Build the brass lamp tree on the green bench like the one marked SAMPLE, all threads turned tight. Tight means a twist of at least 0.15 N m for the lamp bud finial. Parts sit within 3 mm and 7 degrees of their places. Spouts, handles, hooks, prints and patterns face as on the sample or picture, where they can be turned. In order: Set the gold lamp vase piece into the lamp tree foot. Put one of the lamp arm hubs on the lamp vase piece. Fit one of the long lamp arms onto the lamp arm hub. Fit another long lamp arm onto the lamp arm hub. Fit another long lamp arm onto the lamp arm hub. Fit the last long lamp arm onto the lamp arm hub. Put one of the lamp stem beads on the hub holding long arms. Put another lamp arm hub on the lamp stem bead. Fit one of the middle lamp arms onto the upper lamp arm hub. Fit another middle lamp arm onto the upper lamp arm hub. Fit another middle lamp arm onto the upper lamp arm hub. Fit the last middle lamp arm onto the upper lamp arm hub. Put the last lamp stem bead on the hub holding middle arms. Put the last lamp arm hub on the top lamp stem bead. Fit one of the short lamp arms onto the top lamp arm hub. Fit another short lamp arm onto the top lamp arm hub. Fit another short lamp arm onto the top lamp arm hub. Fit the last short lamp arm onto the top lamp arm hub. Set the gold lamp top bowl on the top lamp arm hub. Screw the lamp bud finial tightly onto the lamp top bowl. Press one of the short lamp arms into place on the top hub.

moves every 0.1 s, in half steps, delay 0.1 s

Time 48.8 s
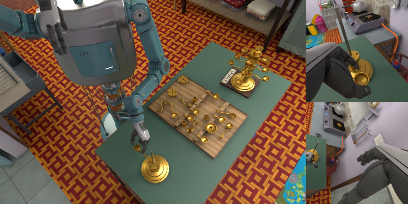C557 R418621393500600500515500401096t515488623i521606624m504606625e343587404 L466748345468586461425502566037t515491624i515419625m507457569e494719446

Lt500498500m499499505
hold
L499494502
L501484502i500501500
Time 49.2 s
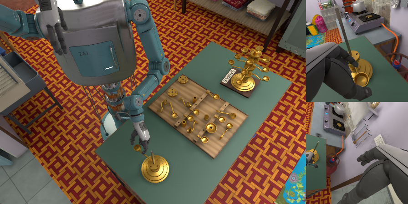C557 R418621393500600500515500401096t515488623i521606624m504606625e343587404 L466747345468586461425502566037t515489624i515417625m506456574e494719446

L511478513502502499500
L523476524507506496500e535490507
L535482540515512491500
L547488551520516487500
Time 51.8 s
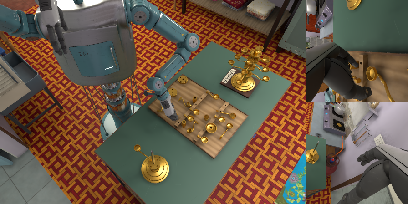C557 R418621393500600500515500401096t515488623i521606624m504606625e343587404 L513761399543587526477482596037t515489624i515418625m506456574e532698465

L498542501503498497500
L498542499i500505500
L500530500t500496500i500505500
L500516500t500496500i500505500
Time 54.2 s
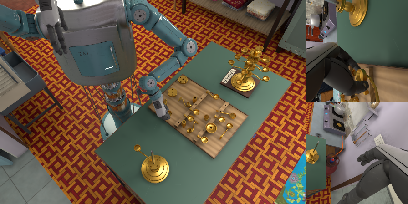C557 R418621393500600500515500401096t515488623i521606624m504606625e343587404 L500750390548586518491484598016t516476624i516433625m506455563e527702455

L422450420494530498500e458518425
L425456414494532498500e458510423
L429460407494534500500
L433464402494536500500
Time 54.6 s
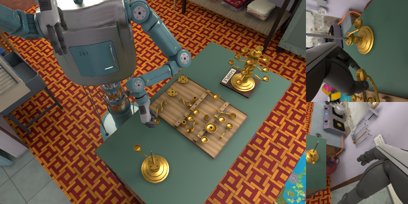C557 R418621393500600500515500401096t515488623i521606624m504606625e343587404 L484740371552586503514488598016t516476624i516433625m506455563e518705439

L440468398492538500500
L447472393491538502500
L456476389493536502500
L464480385493534502500
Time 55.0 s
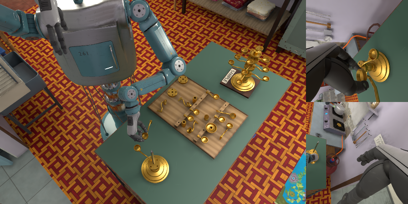C557 R418621393500600500515500401096t515488623i521606624m504606625e343587404 L472734348550585485539493592016t516476624i516433625m506455563e511701425

L470486385493532502500
L478492385493530502500
L487502389493526504500
L495510400495522505500
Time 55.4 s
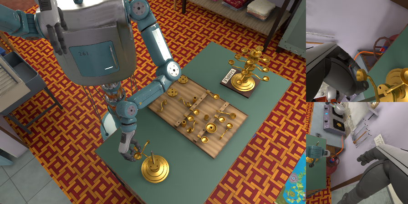C557 R418621393500600500515500401096t515488623i521606624m504606625e343587404 L466732324544585472558497581016t516476624i516433625m506455563e504695413

L503522418495518503500
L506532437496512501500
L506540460498508501500
L505538481
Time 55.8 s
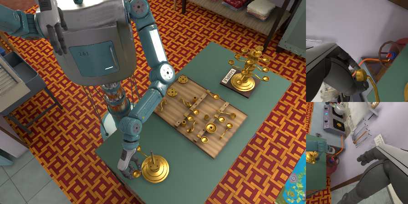C557 R418621393500600500515500401096t515488623i521606624m504606625e343587404 L466738309540585466566499575016t516476624i516433625m506455563e497691407

L503530495500502500500
L502516501
hold
hold
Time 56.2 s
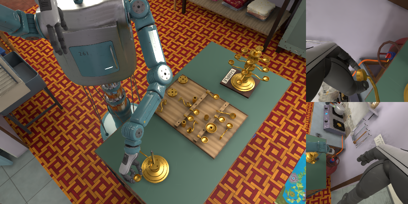C557 R418621393500600500515500401096t515488623i521606624m504606625e343587404 L467742309540585465567499575016t516476624i516433625m506455563e495691407

hold
L500502500498500499500
L496506501496502499500
L494510500497502497500
L496510501
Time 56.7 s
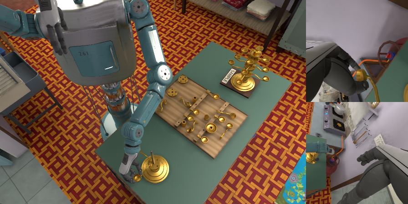C557 R418621393500600500515500401096t515488623i521606624m504606625e343587404 L466743309540584464567500574016t516476624i516433625m506455563e495692407

L500512500498500499500
L502512501
L502512501
L500512500
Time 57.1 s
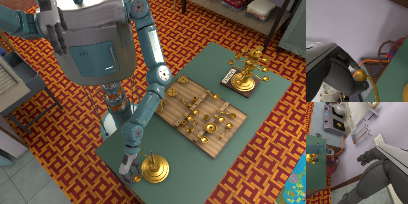C557 R418621393500600500515500401096t515488623i521606624m504606625e343587404 L466745309540583462567501574016t516476624i516433625m506455563e494693408

L500512500
L500510500
L500508500
hold
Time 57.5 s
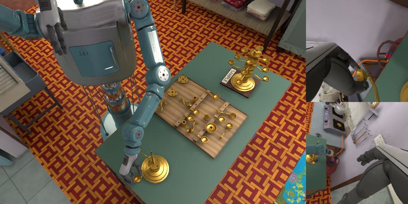C557 R418621393500600500515500401096t515488623i521606624m504606625e343587404 L466747309540583463567501574016t516476624i516433625m506455563e493694408

hold
L500500500
hold
hold
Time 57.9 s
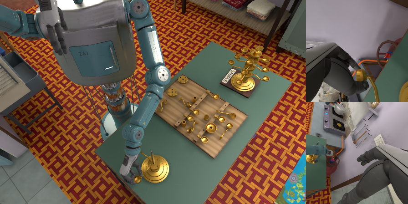C557 R418621393500600500515500401096t515488623i521606624m504606625e343587404 L466748309540583463567501574016t515476624i516433625m506455563e493694408

hold
hold
hold
hold
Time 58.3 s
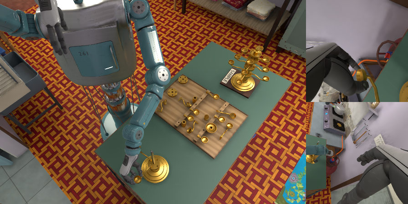C557 R418621393500600500515500401096t515488623i521606624m504606625e343587404 L466748309540583463567501574016t515476624i516433625m506455563e493694408

hold
hold
Lt500484496i502516495
Lt500493499i501507499
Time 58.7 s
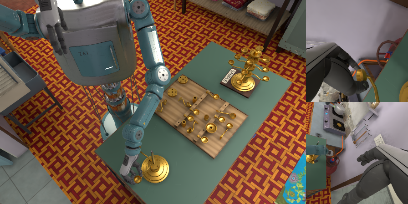C557 R418621393500600500515500401096t515488623i521606624m504606625e343587404 L466748309540583463567501574016t515476624i516433625m506455563e493694408

Lt500501500i500499500
Li500499500
Lt500502500i500499500
Lt500502500i500498500
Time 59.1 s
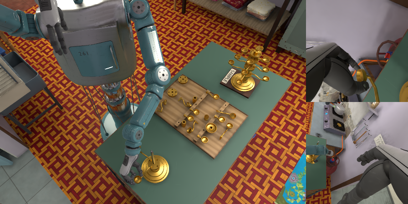C557 R418621393500600500515500401096t515488623i521606624m504606625e343587404 L466748309540583463567501574019t515478624i515431625m506455563e493694408

Lt500504500i500495500m500500501
Lt500510500i500489500m500501505
Li500489500m500500506
Lt500507500m500500506
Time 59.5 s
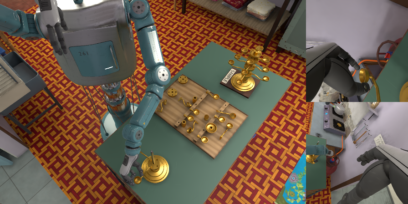C557 R418621393500600500515500401096t515488623i521606624m504606625e343587404 L466748309540583463567501574029t515484624i515423626m506456566e493694408

Lm500500506
Lm500501505
hold
L498490501m500500502
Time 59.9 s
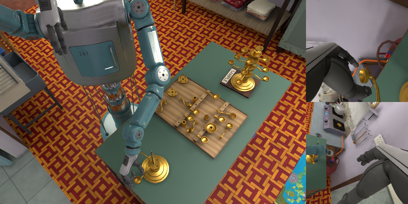C557 R418621393500600500515500401096t515488623i521606624m504606625e343587404 L466748309540583463567501574036t515489624i515418625m506456573e493694408

L494478507
L492472523502494501500e523500508
L493472544504488501500e530510520
L507478568506482502500
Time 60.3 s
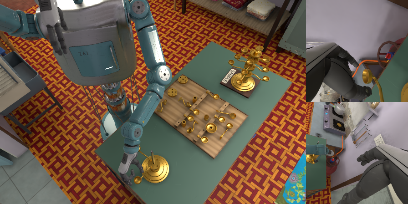C557 R418621393500600500515500401096t515488623i521606624m504606625e343587404 L465743312541584464565500576036t515489624i515418625m506456574e497694410

L529488586507474504500
L549498597509466504500
L563504599509462506500
L574508598511456507500
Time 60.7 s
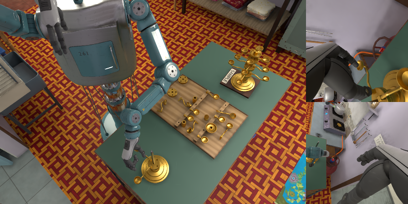C557 R418621393500600500515500401096t515488623i521606624m504606625e343587404 L472741331544587477549498587036t515489624i515418625m506456574e508701422

L581510595512452509500
L586510591512448511500
L591512588512446511500
L594512584509446513500e544498561
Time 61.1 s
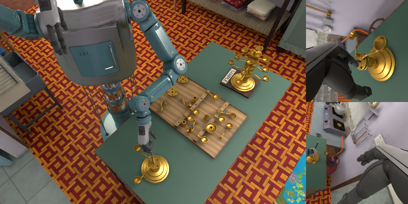C557 R418621393500600500515500401096t515488623i521606624m504606625e343587404 L489743351542591499517494598036t515489624i515418625m506456574e517704435

L595514580509444513500e544492561
L598514577509442515500
L601514574506442516500
L604514570504444516500
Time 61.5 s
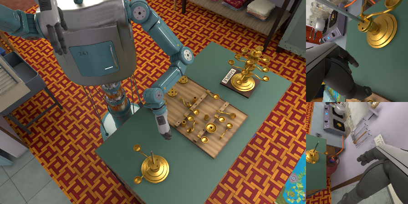C557 R418621393500600500515500401096t515488623i521606624m504606625e343587404 L509746369528594519477488597036t515489624i515418625m506456574e526702449

L606514569502444515500
L609516566500442515500
L610516564498444516500
L612516560496444515500
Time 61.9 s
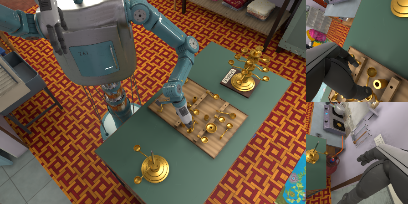C557 R418621393500600500515500401096t515488623i521606624m504606625e343587404 L530749383507596527442482579036t515489624i515418625m506456574e533697462

L615516557496446514500
L619518552495448513500e520474536
L622518546493450513500
L622518538493454511500
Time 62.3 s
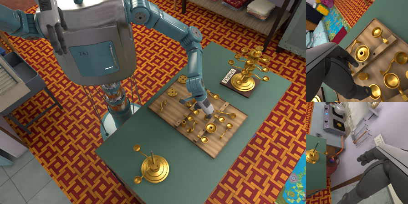C557 R418621393500600500515500401096t515488623i521606624m504606625e343587404 L554753394486597522418476552036t515489624i515418625m506456574e537692470

L622520532494458509500
L612520521494462507500
L603520510493468504500
L587520498495476503500
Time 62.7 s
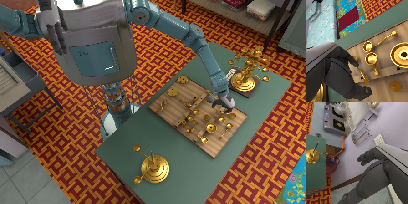C557 R418621393500600500515500401096t515488623i521606624m504606625e343587404 L579757400474596511408472527036t515489624i515418625m506456574e537691465

L573520490496482501500
L552518484498488499500
L535518486498492499500
L517514490
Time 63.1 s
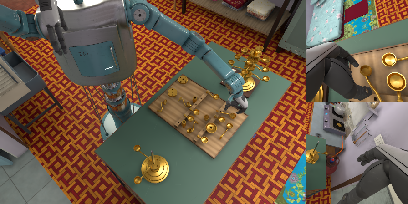C557 R418621393500600500515500401096t515488623i521606624m504606625e343587404 L592761398471595505406470516036t515489624i515418625m506456574e537690453

hold
hold
hold
L501522498498500499500t500495500i500504500
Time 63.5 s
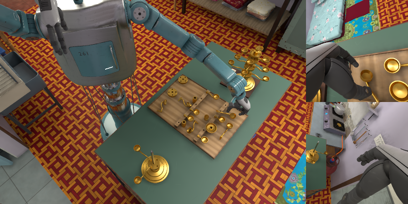C557 R418621393500600500515500401096t515488623i521606624m504606625e343587404 L594762397471596504406471515036t515489624i515418625m506456574e536690451

L503542497i500505500
L501544496498500499500t500495500i500505500
L501530496t500496500i500505500
L500516500t500496500i500505500
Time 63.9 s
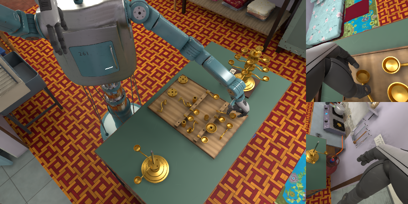C557 R418621393500600500515500401096t515488623i521606624m504606625e343587404 L594769396471596503406471515029t515484624i515423625m506456574e534691445

Li500505500
Lt500496500i500505500
Lt500496500i500505500
Lt500496500i500505500
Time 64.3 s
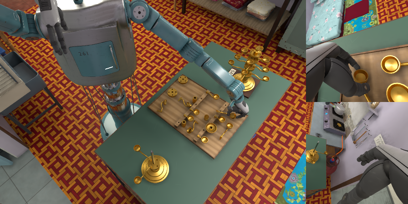C557 R418621393500600500515500401096t515488623i521606624m504606625e343587404 L594771397471596503406471516022t515480624i516429625m506456574e534691445

Lt500496500i500505500
Lt500499500i499500500
Lt500494499i500507498m500500499
Lt501486497i502514496m500500497
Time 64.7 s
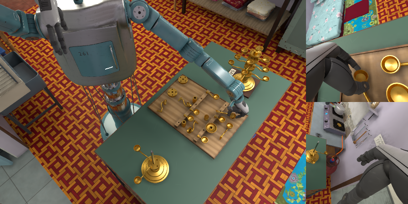C557 R418621393500600500515500401096t515488623i521606624m504606625e343587404 L594771397471596503406471516018t515478624i515432626m506456574e534691445

Lt501481495i503520494
Lm500500497
Lt501481495i502519494m500500497
Lm500500497
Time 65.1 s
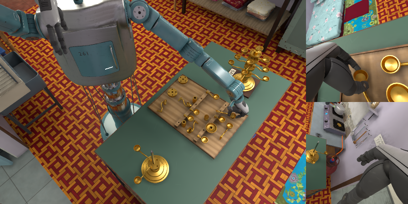C557 R418621393500600500515500401096t515488623i521606624m504606625e343587404 L594771397471596503406471516016t515476624i515433625m506456570e534691445

L501490498m500500497
L499472498498500499500m500500497
L490454489496502499500
L475444477494504498500m500500497
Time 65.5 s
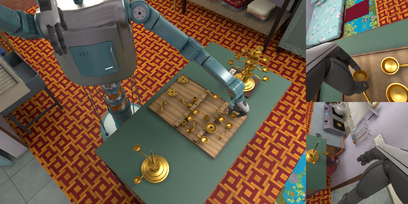C557 R418621393500600500515500401096t515488623i521606624m504606625e343587404 L593766395472596501405472516016t515476624i515433625m506456567e535692450

L455442459490506499500
L437444442486508498500
L425452429482510497500m500499498
L419458423480512497500
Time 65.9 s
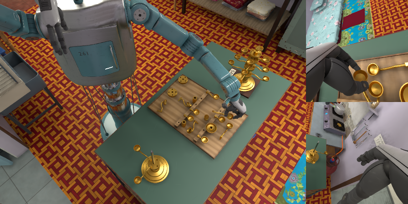C557 R418621393500600500515500401096t515488623i521606624m504606625e343587404 L581754384474596494406476524016t515476624i515433625m506456564e535694457

L415464420478514498500e487514501
L413468420477514500500e485516494
L414470418475514500500e481520487
L414474418473516499500
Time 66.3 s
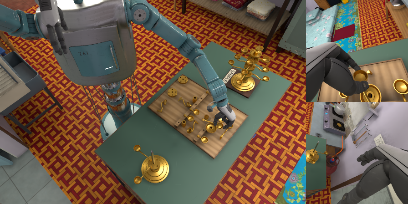C557 R418621393500600500515500401096t515488623i521606624m504606625e343587404 L563747367474595481409482537017t515476624i515433625m506455563e532697456

L414476418473516501500
L414480418472516503500
L412480417472516503500
L414484418474516504500
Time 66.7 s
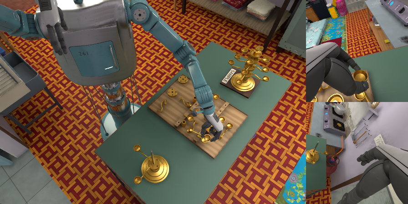C557 R418621393500600500515500401096t515488623i521606624m504606625e343587404 L545743349470589466414490550017t515476624i515433625m506455563e525703450

L414484418474516504500
L414488418476514504500
L414490418478514505500
L416492418478512505500
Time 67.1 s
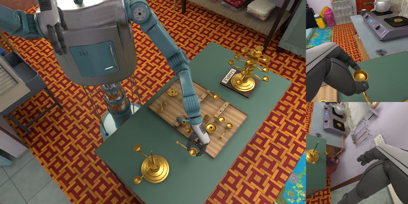C557 R418621393500600500515500401096t515488623i521606624m504606625e343587404 L526740331463581455420497560017t515476624i515433625m506455563e516707440

L423494424480510505500
L429498432484508504500
L439500441489506503500
L449502451491506502500
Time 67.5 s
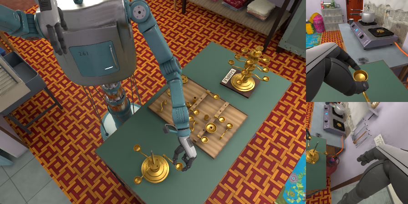C557 R418621393500600500515500401096t515488623i521606624m504606625e343587404 L511739316457575449424501565017t515476624i515433625m506455563e507707430

L462508463493504502500
L477516477
L490518491
hold
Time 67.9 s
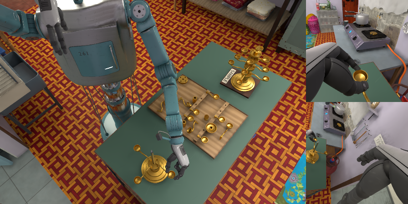C557 R418621393500600500515500401096t515488623i521606624m504606625e343587404 L505741311456573447425503567017t515476624i515433625m506455563e502706425

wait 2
L500500500
hold
L501502498501500498500
L501504496503500497500
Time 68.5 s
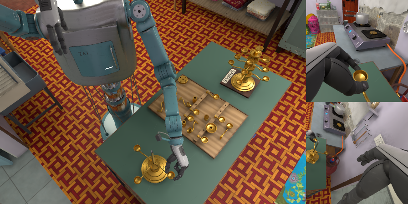C557 R418621393500600500515500401096t515488623i521606624m504606625e343587404 L505742311456573447425503566017t515476624i515433625m506455563e502706425

L501508496
L501510498
L500512500
L499510502
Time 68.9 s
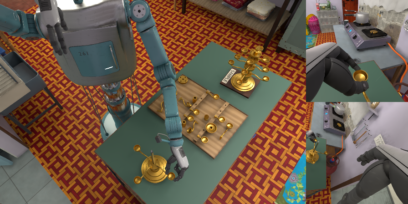C557 R418621393500600500515500401096t515488623i521606624m504606625e343587404 L505744310457574448425503567017t515476624i515433625m506455563e501706424

L500510500
L500512500
L500512500
L500510500
